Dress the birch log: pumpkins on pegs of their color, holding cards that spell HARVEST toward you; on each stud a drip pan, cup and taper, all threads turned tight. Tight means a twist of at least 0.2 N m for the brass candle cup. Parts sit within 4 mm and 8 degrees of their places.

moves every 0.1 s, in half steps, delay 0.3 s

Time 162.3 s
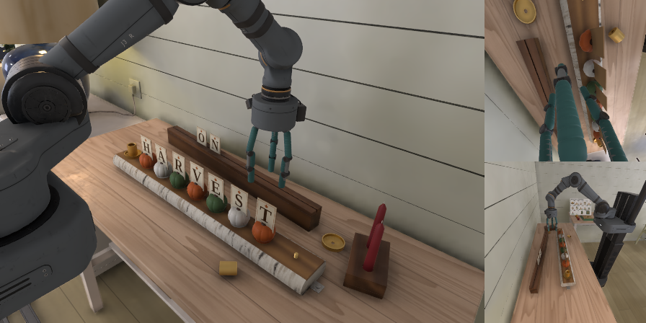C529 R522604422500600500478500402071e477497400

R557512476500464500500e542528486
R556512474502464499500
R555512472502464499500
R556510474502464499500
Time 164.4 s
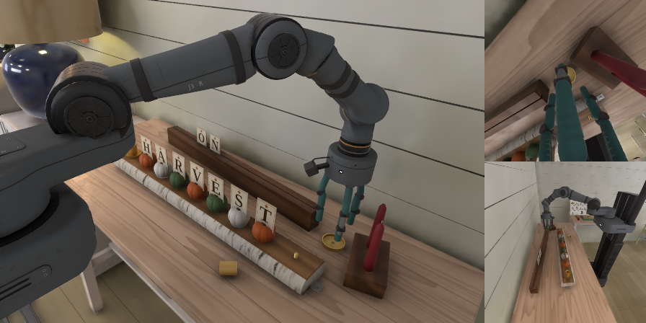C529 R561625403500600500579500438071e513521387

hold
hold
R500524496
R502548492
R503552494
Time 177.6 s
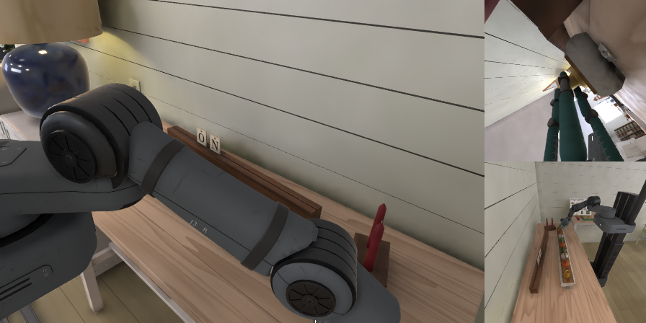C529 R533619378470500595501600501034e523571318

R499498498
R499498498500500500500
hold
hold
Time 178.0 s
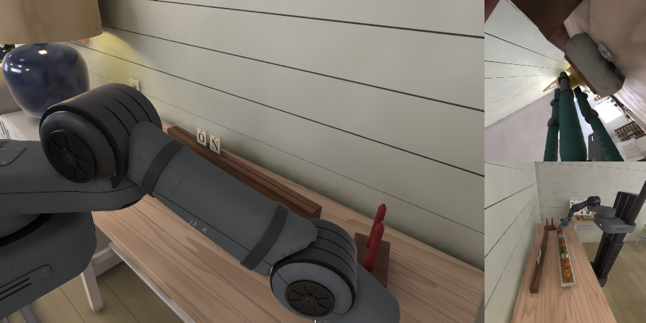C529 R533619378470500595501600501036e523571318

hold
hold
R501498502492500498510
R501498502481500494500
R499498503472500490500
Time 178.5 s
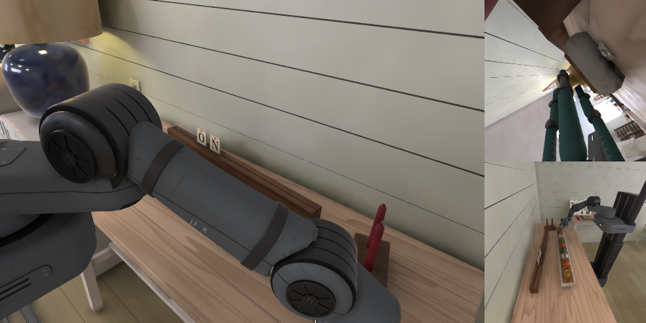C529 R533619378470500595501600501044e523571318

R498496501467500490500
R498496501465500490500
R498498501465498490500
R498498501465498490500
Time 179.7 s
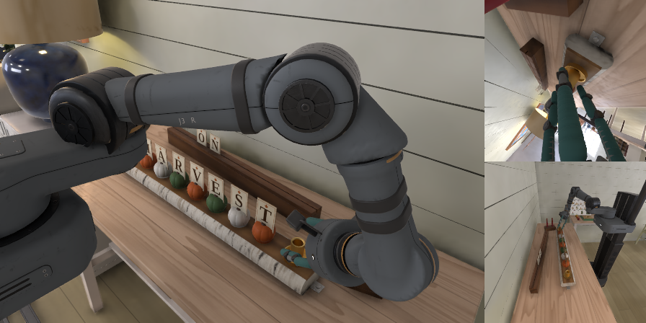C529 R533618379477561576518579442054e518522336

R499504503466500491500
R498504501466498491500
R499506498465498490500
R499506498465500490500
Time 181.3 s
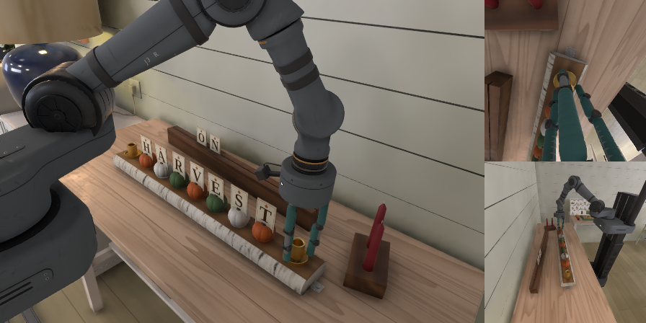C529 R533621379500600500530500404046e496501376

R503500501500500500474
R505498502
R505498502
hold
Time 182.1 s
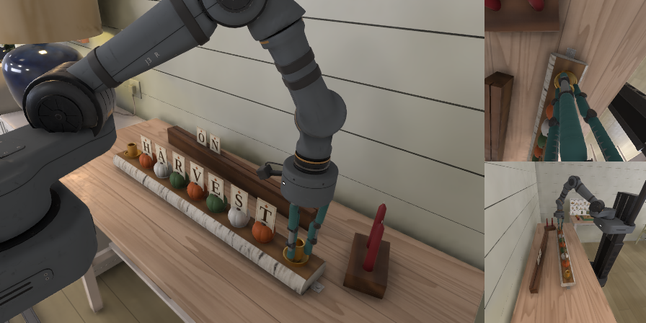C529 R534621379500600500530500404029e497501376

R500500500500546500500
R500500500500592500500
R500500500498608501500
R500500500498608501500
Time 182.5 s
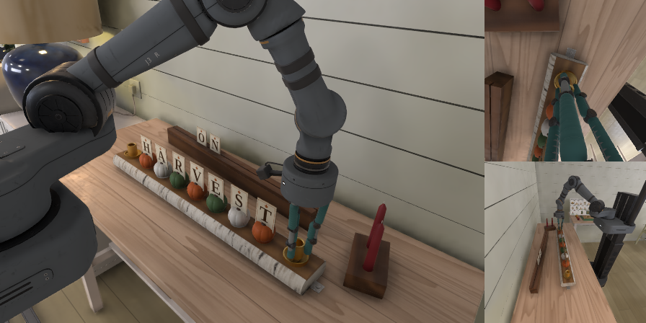C529 R534621379500600500525500403029e497501376

R500500500498608501500
R500500500498608501500
R500500500498608501500
R500500500498608501500
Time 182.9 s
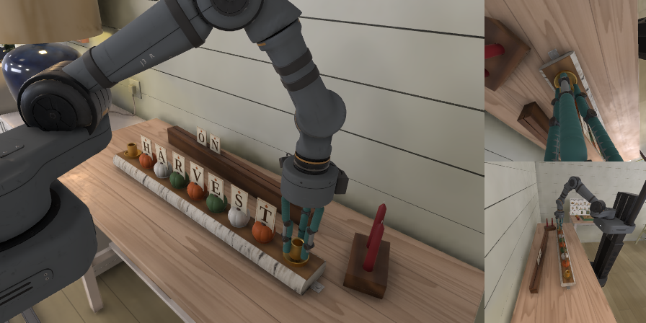C529 R534621379500600500456500410029e495502376

R500500500498610501500
R500500500498610501500
R500500500498608501500
R500500500498608501500e490510503
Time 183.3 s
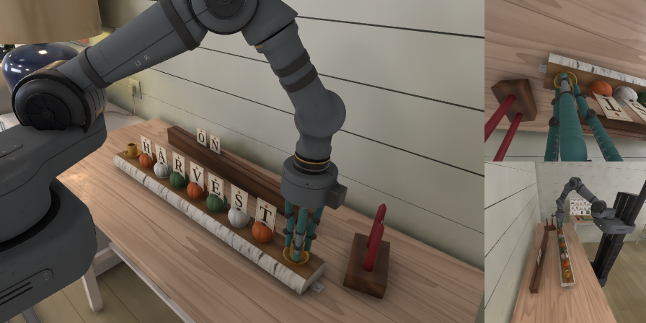C529 R534621379500600501402500483029e494504376

R500500500498608501500
R500500500498608501500
R500500500498608501500
R501500502497602504510
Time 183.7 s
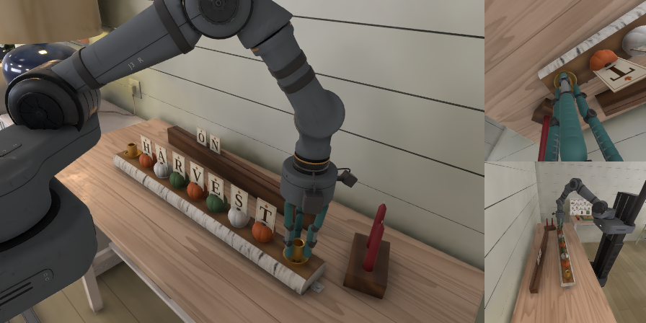C529 R534621379501600501421500561029e492505376

R501500502499564503506
R500502500498524501500
hold
R498500501500500500500
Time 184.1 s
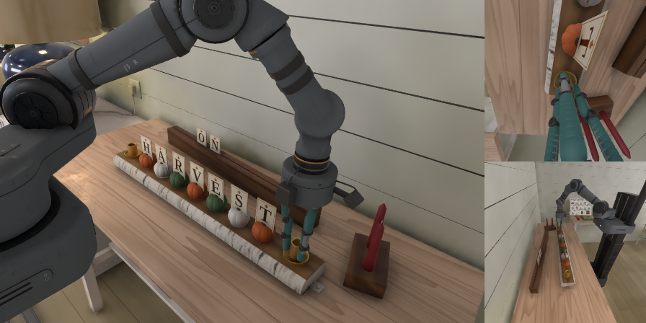C529 R534621379500600500485500599032e491507377

hold
hold
hold
hold
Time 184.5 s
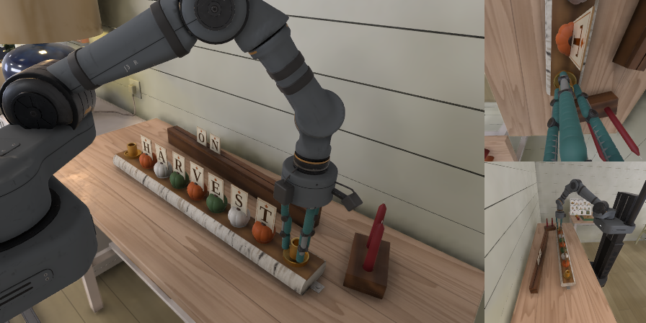C529 R534621379500600500491500600035e491507377

R500500500500456500509
R500500500500414500500
R502500499500400500500
R502500499500398500500
R500500500503398501500e501500497
R500500500503398501500
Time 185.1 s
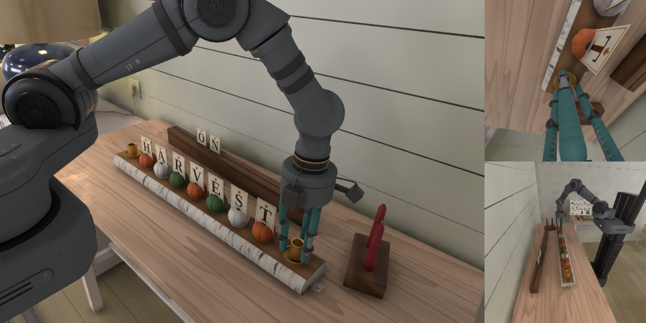C529 R534621379500600500459500591042e491506377

R498500501500398500500
R500500500500398500500
R500500500502398499500
R500500500502398499500
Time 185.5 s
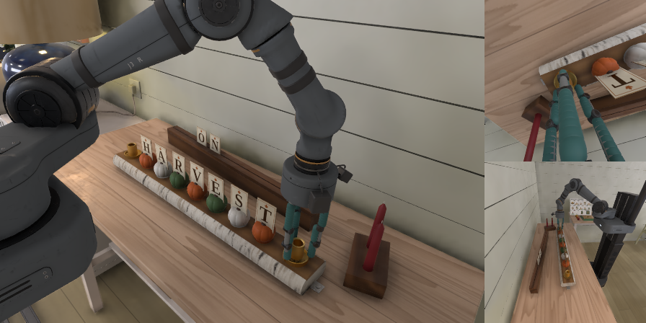C529 R534621379500600500404500527044e492506377

R499500498500398500500
R500500500500398500500
R500500500501398502500
R500500500501398502500
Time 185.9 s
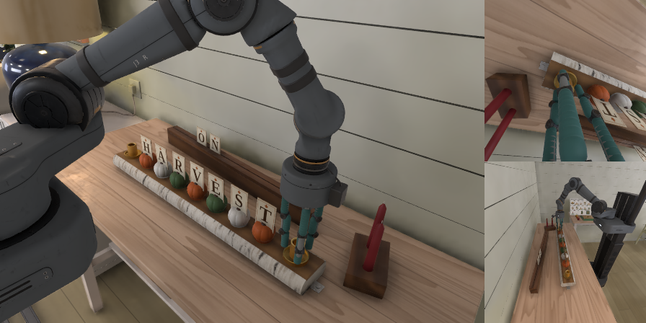C529 R534621379501600500413500451044e493504377

R500500500503398501500
R500500500502398499500
R500500500502400499500
R500500500500400500500
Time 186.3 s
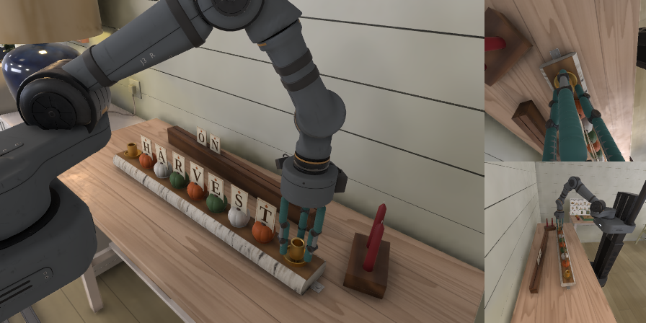C529 R534621379500600500473500404044e495502376

R502500499500398500500
R500500500501398502500
R500500500501398502500
R500500500500398500500
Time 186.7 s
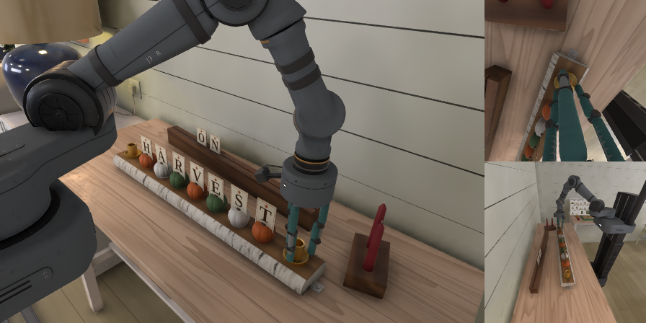C529 R534621379501600500549500413044e497501376

R500500500502398499500e501496497
R500500500503398501477
R499498498500398500500
R500500500500406500500
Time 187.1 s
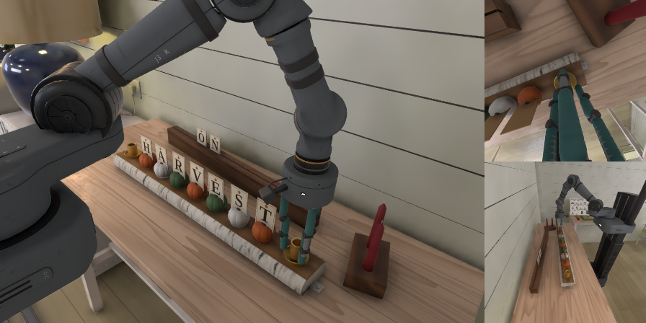C529 R534621379500600500593500463044e499500376

R500500500500442500500
R500500500500480500500
hold
hold
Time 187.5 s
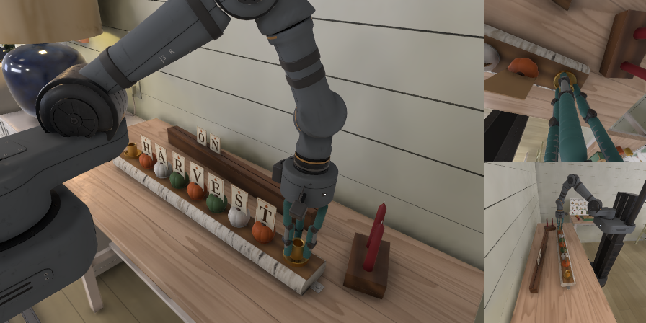C529 R534621379500600500593500538030e501499375

R500500500500548500500
R500500500500594500500
R500500500500608500500
R500500500498608501500
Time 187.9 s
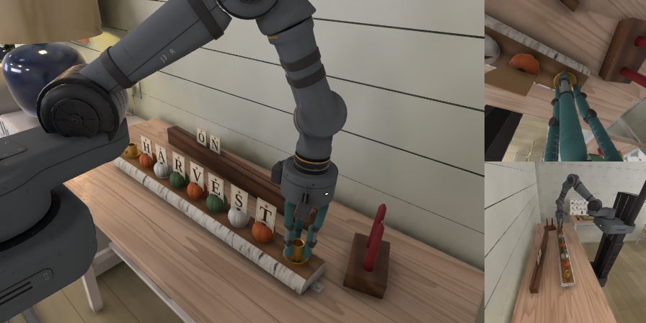C529 R534621379500600500589500546029e501499375

R500500500498608501500
R500500500498608501500
R500500500498608501500
R500500500498608501500e484510504
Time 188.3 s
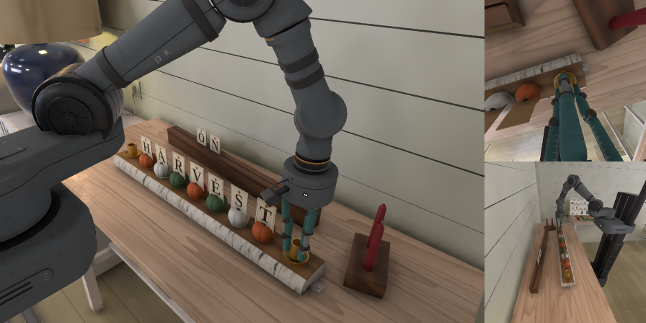C529 R534621379500600500592500462029e499500375

R500500500498608501500
R500500500498608501500
R500500500498608501500
R500500500498608501500
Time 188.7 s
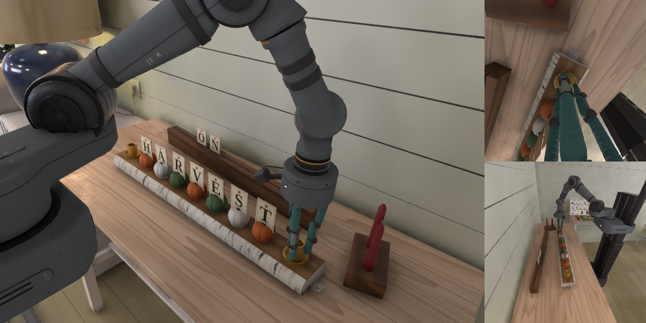C529 R534621379500600501534501406029e497501376

R500500500498610501500
R500500500498608501500
R500500500498608501500
R500500500498608501500
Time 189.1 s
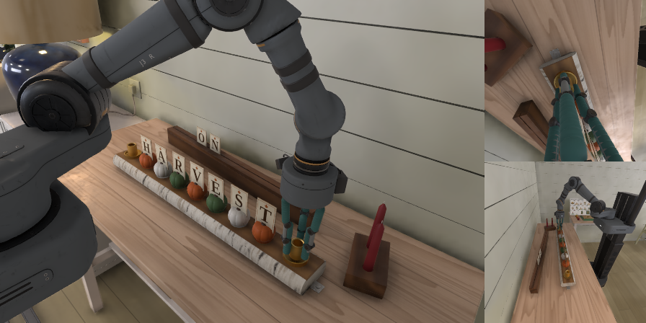C529 R534621379501600501453501412029e495503376

R500500500498608501500
R500500500499608503500
R500500500499610503500
R500500500499610503500
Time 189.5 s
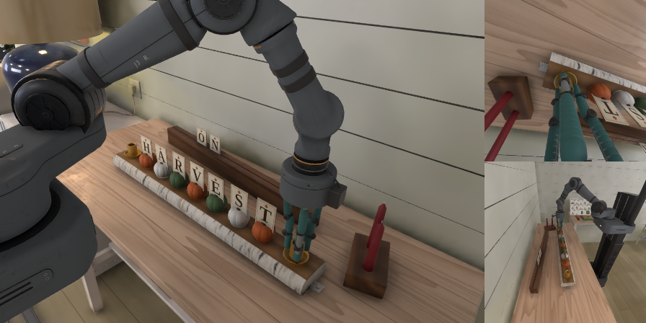C529 R534621379501600501403501475029e493504376

R500500500499608503500e492516502
R500500500499608503500
R500500500498608501500
R500500500498602501510
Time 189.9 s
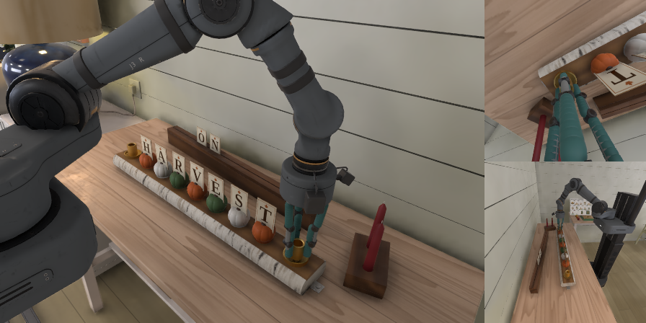C529 R534621379501600500416501555029e492505377

R500500500498564501506
R500500500498524501500
R500502500499506503500
hold
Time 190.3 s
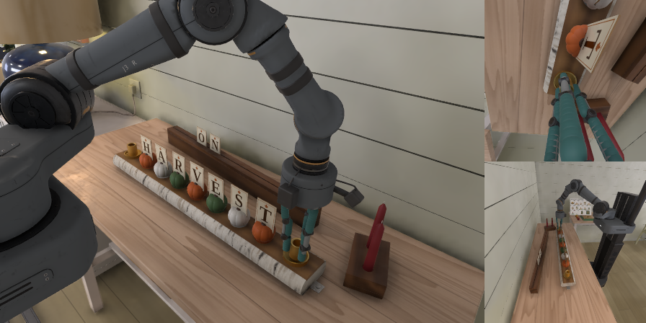C529 R534621379501600500478500597031e490507377

R500500500
hold
hold
hold
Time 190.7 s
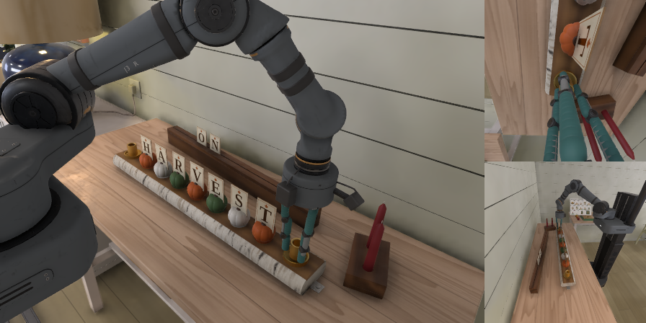C529 R534621379500600500483500599035e491508377

R500500500502454499509
R500500500502408499500
R500500500500392500500
R500500500500392500500
R500500500502392499500
R500500500502392499500
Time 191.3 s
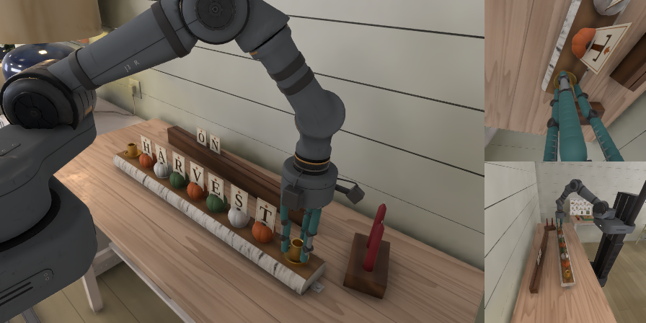C529 R534621379500600500451500587039e491507377

R500500500500392500500
R500500500501392502500
R500500500503392501500
R500500500502392499500
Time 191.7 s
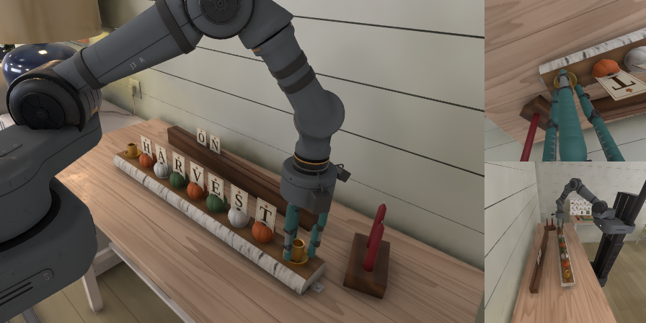C529 R534621379501600500402501522044e492505377

R500500500500392500500
R500500500500392500500
R500500500503392501500
R499500498501390502500e504496498
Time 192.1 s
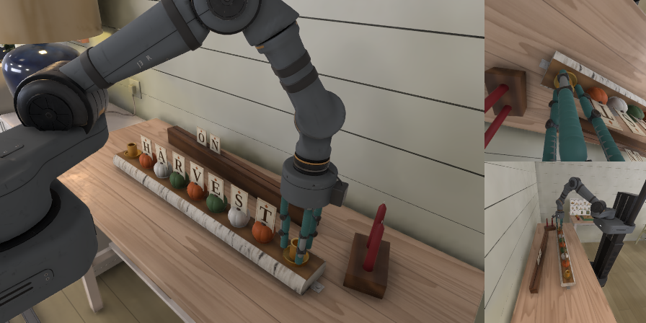C529 R534621379500600500418501443044e494503376

R502500499500392500500
R498500501502392499500
R500500500502392499500
R502500499500392500500
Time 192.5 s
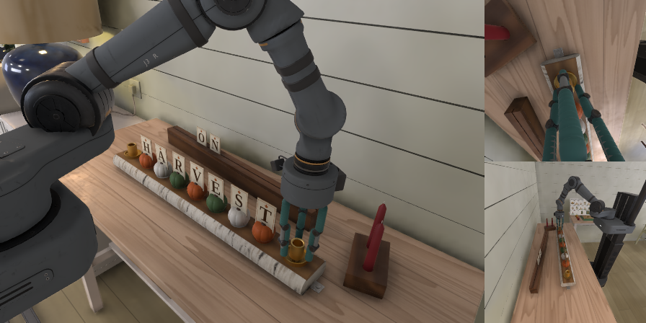C529 R534621379500600500487500401044e496502376

R500500500501392502500
R498500501501392502477
R500500500500392500500
R502500499500398500500
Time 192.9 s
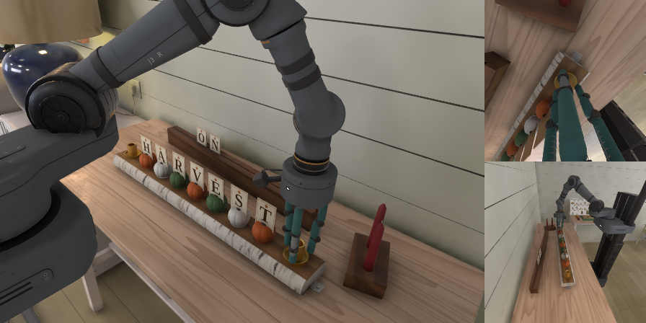C529 R534621379501600500556500417044e498501376

R499500498500438500500
R500500500500478500500
hold
hold
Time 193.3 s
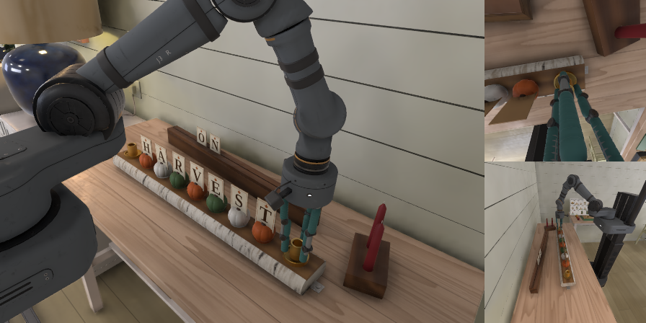C529 R534621379500600500600500494032e500499375

hold
hold
R500500500500548500500
R500500500500594500500
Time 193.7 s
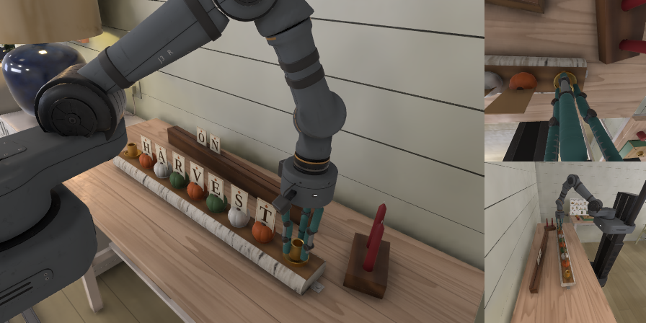C529 R534621379500600500600500504029e500499375

R500500500500608500500e488510502
R500500500500608500500
R500500500500608500500
R500500500500608500500
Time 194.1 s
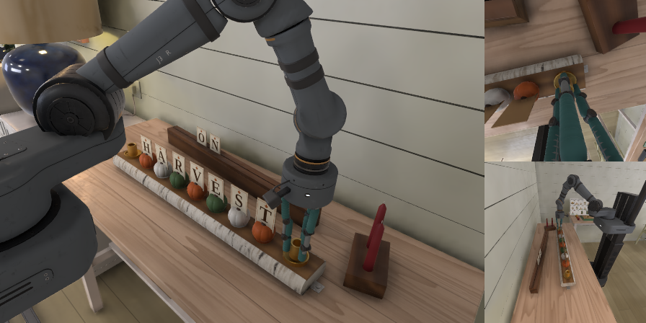C529 R534621379500600500595500469029e500500375

R500500500498608501500
R500500500498608501500
R500500500498608501500
R500500500498608501500
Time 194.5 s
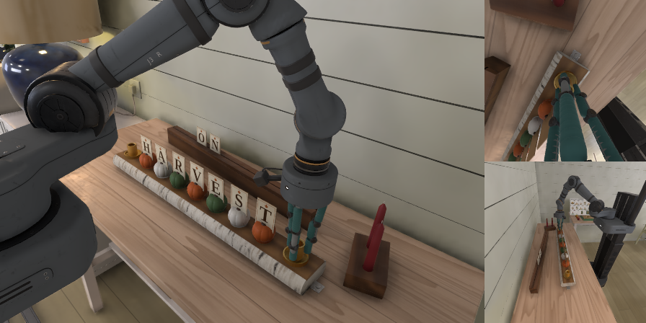C529 R534622379500600500542500409029e497501376

R500500500498608501500
R500500500498608501500
R500500500498608501500
R500500500498610501500e490510503
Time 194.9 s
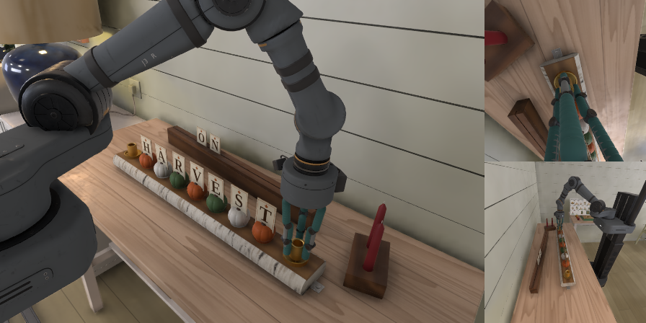C529 R534622379500600500461500408029e496503376

R500500500498610501500
R500500500498608501500
R500500500498608501500
R500500500498608501500
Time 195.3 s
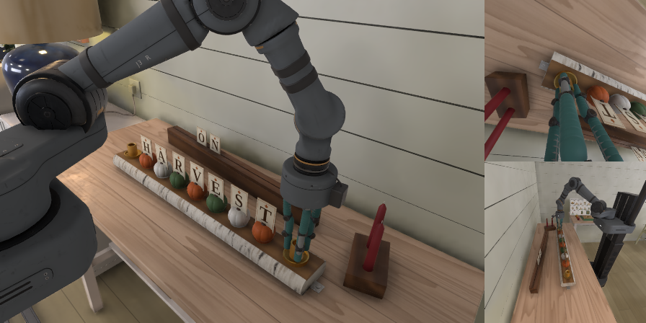C529 R534622379500600501406500467029e494504376

R500500500498608501500
R500500500498608501500
R500500500498608501500
R500500500498602501510e493516504
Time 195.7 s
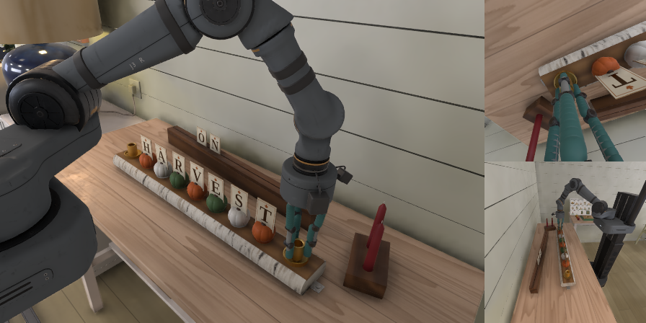C529 R534622379501600500412500548029e492505377

R500500500499566503506
R500502500498526501500
hold
hold
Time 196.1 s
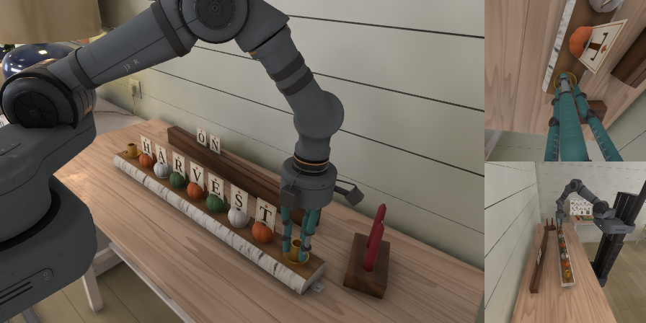C529 R534622379501600500474500597030e490507377

hold
hold
hold
R500500500500456500509
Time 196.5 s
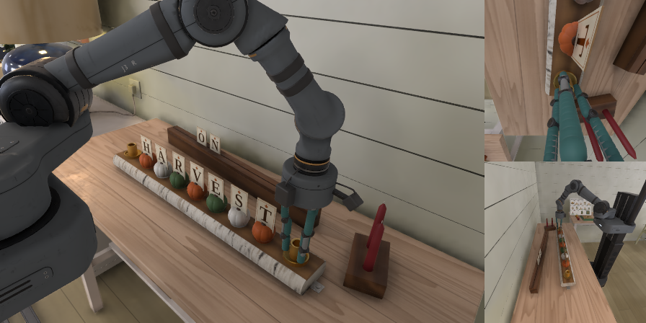C529 R534622379500600500485500599035e490508377

R500500500501414502500
R500500500501402502500
R500500500502400499500
R500498500502398499500
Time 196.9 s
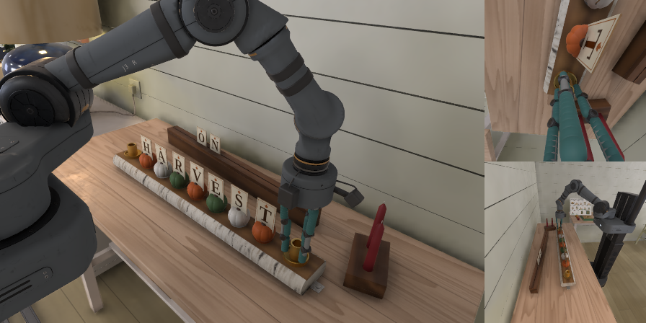C529 R534622379500600499472501596035e490508377

R498500501500400500500
R500500500500400500500
R500500500503400501500
R500500500503400501500
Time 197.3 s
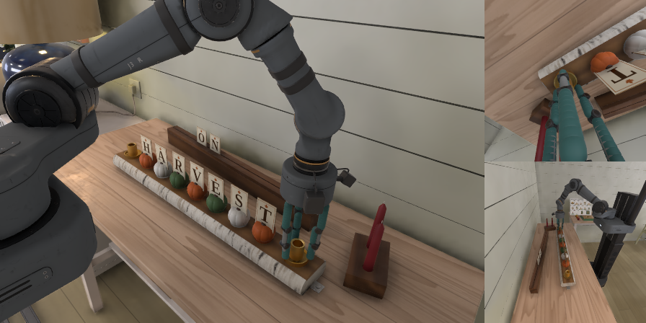C529 R534622379500600500409500541044e492506377

R502500499500400500500
R500500500500400500500
R498500501502400499500
R500500500502400499500
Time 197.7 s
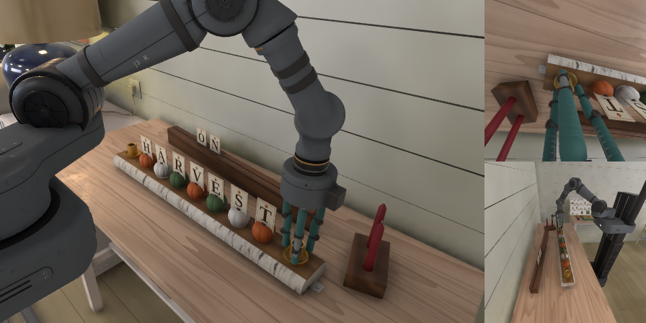C529 R534622379500600500406500466044e494504377

R500500500501400502500
R502500499501400502500e505500497
R500500500500400500500
R500500500502400499500
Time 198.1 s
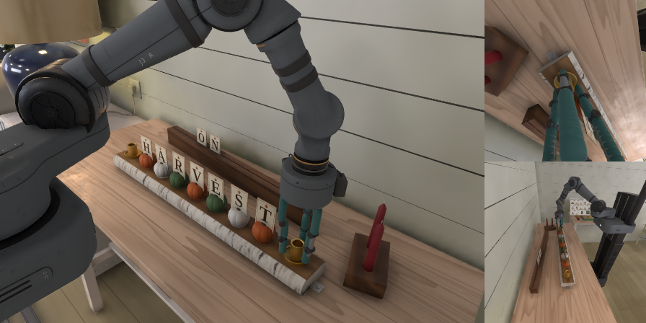C529 R534622379501600500448500415044e495503376

R500498500502400499500
R499500498501400502500
R500500500500398500500
R500502500500400500500
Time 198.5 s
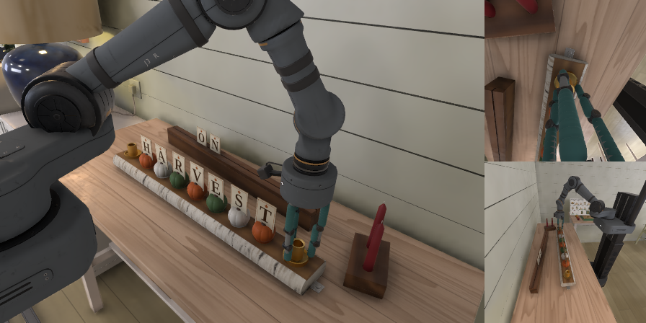C529 R534622379500600500531500405044e496502376

R500500500500400500477
R500500500500400500500
R500500500501408502500
R500500500501442502500
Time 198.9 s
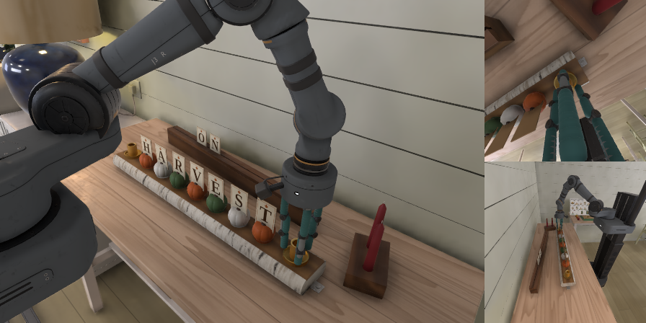C529 R534622379500600500589500454044e498501376

R500500500500480500500
hold
hold
hold
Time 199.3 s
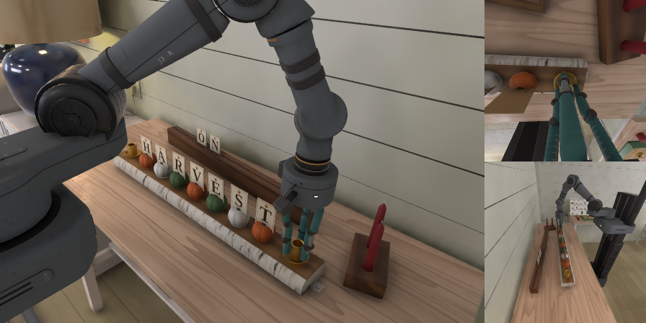C529 R534622379500600500600500507029e500500375

hold
R500500500500542500500
R500500500500586500500
R500500500500600500500
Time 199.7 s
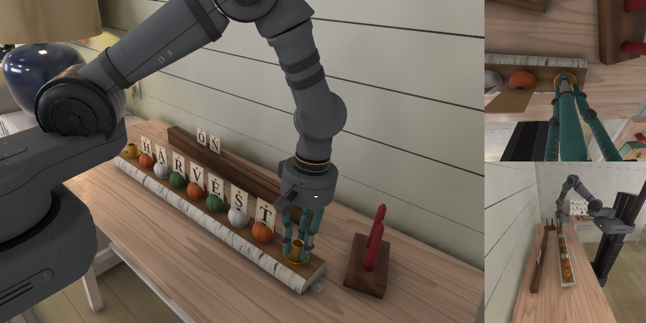C529 R534622379500600500600500507029e500499375

R500500500500600500500
R500500500498600501500e488510504
R500500500498600501500
R500500500498600501500
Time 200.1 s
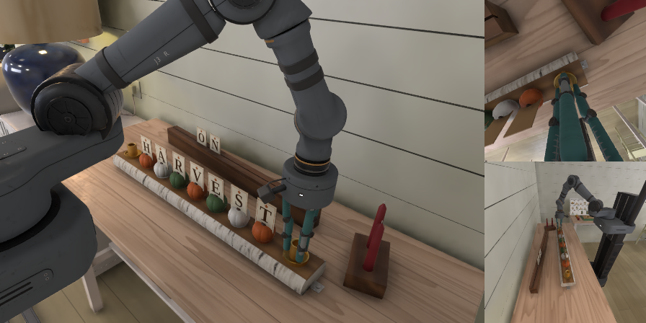C529 R534622379500600500586500448029e499500375

R500500500498600501490
R500500500498600501500
R500500500498600501500
R500500500498600501500
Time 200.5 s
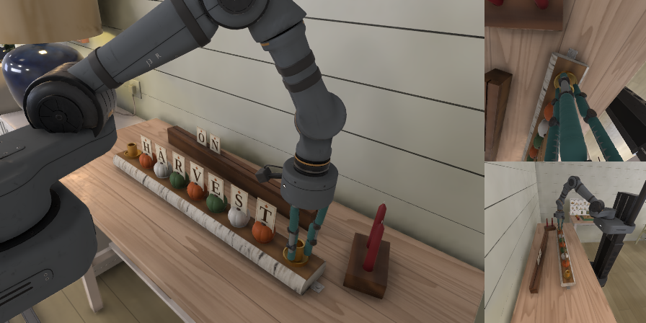C529 R534622379500600501526501403029e497502376

R500500500498600501500
R500500500498600501500
R500500500498600501500
R500500500498600501500
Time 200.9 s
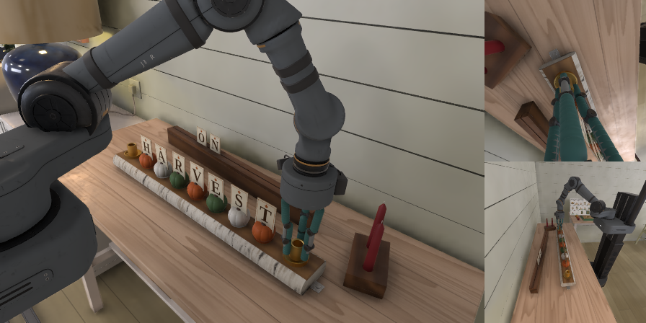C529 R534622379501600501451501413029e496503376

R500500500499600503500e490516503
R500500500499600503500
R500500500498600501500
R500500500498592501500
